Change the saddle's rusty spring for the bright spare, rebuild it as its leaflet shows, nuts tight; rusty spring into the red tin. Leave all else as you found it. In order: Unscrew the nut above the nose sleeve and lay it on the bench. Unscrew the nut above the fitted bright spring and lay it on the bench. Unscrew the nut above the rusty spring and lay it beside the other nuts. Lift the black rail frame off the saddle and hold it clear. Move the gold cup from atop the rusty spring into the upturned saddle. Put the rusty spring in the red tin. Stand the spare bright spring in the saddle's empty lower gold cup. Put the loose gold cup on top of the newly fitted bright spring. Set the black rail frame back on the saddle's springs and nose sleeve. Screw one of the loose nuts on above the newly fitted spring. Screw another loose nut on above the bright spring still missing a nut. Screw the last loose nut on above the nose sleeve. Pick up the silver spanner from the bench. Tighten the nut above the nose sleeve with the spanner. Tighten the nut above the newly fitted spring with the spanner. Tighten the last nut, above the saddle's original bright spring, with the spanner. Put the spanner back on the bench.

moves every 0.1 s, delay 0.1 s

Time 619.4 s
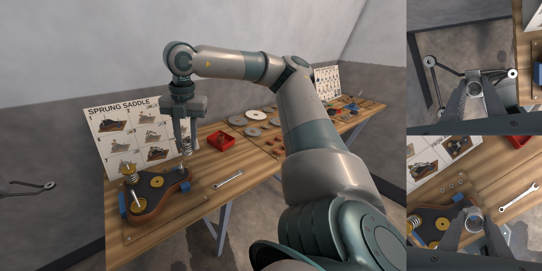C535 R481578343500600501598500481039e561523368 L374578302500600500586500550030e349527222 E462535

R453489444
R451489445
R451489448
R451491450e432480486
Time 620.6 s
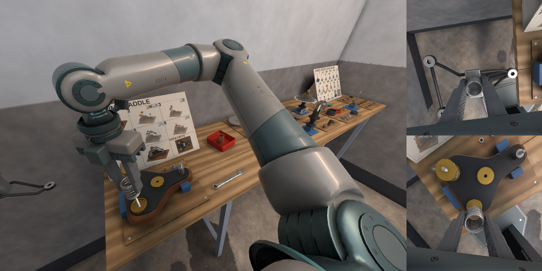C535 R449589311500600500598500481039e515518364 L374578301500600500586500550030e350527222 E462535

R501530499
R501516499
hold
hold
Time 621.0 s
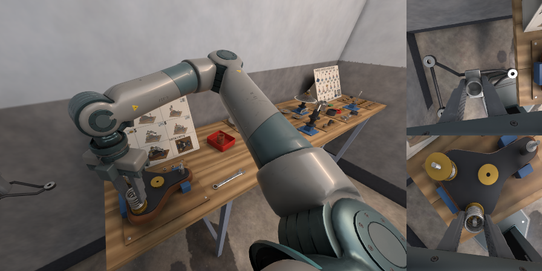C535 R449597311500600500598500481039e514522365 L374578301500600500586500550030e350527222 E462535

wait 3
R502499500
R502500501
hold
R502500500
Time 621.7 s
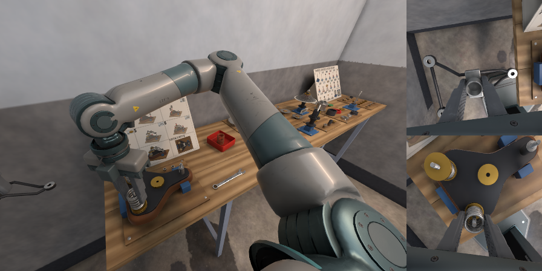C535 R450598311500600500598500481039e514522365 L374578301500600500586500550030e350527222 E462535

hold
hold
R501500500495500501500
R501501500491500502500
R501502501489500502500
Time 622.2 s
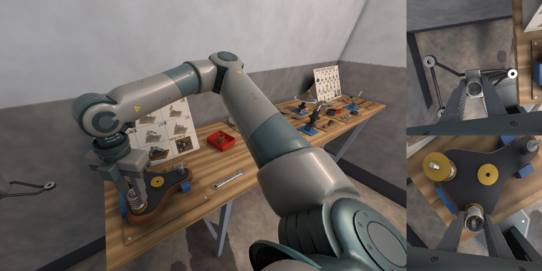C534 R450598311499600496598500481039e516524367 L374578302500600500586500550030e350527222 E462535

R502502502490500502500
R501502501493500502500
R501501500
R501501501
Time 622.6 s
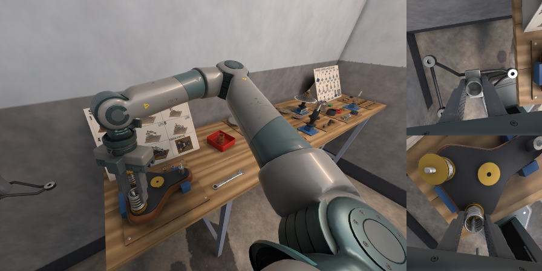C535 R450599311497599487598500481039e521529369 L374578301500600500586500550030e350527222 E462535

R502501502
R502500503501500500500
R502500502502500499500
R501500500505500499500
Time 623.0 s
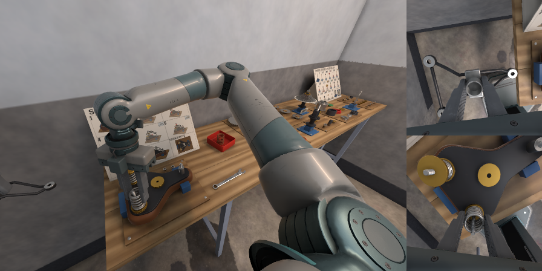C535 R450600312497599487598500481039e522529369 L374578301500600500586500550030e350527222 E462535

R501501499508500498500
R501502498510500498500
R501502498511500498500
R501502497
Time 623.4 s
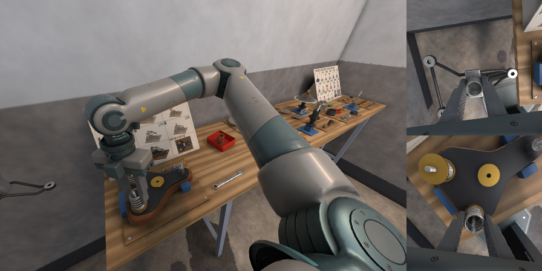C534 R450600312499600496598500481039e516526367 L374578302500600500586500550030e350527222 E462535

R501501496
R501501497
hold
R501500499
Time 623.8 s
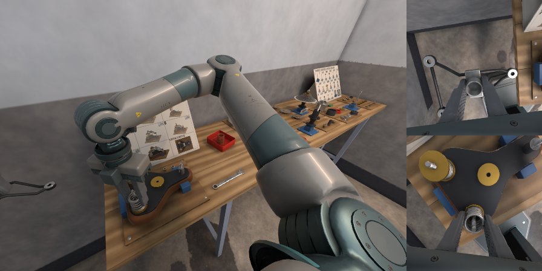C535 R450601311500600500598500481039e514525366 L374578301500600500586500550030e350527222 E462535

hold
hold
R501500499500500500519
hold
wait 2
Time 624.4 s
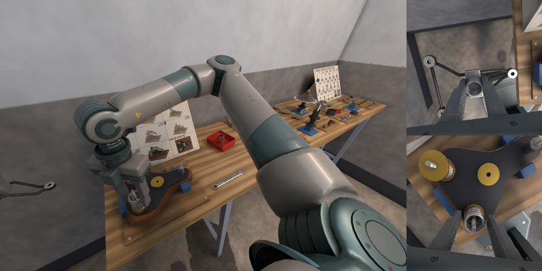C534 R450601311500600500598500481058e513525366 L374578301500600500586500550030e350527222 E462535

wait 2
R501493500
R501487500e503491498
R501476500
R502470501
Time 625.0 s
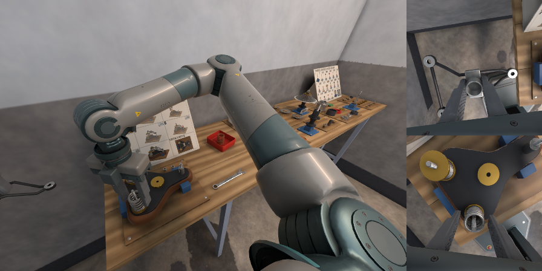C535 R450599311500600500598500481058e514522365 L374578301500600500586500550030e350527222 E462535

R505473508
R508482518
R513498531
R517511540
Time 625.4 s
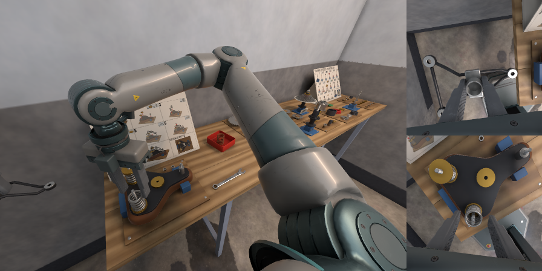C534 R451591316500600500598500481058e520520366 L374578302500600500586500550030e350527222 E462535

R519522544
R518525542e534523513
R514522532
R510516521
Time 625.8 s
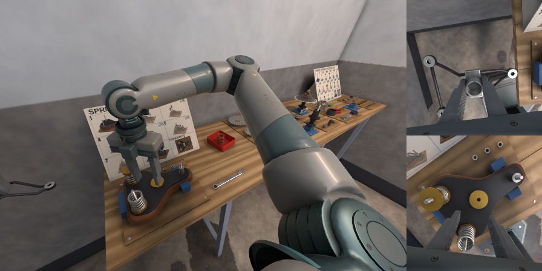C535 R456598328500600499598500481058e531527370 L374578301500600500586500550030e349527222 E462535

R506509511
hold
hold
hold
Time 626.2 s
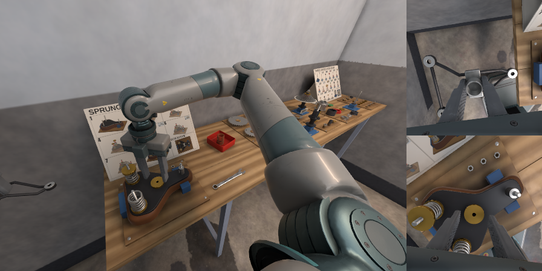C535 R458602333500600500598500481058e534529371 L374578301500600500586500550030e349527222 E462535

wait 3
R500499499
hold
hold
R500502498
R500506498
R501513498
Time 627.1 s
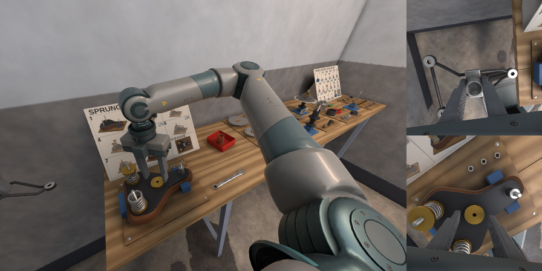C535 R458602332500600500598500481058e533530371 L374578301500600500586500550030e349527222 E462535

R501517499
R501516499
R501512499
hold
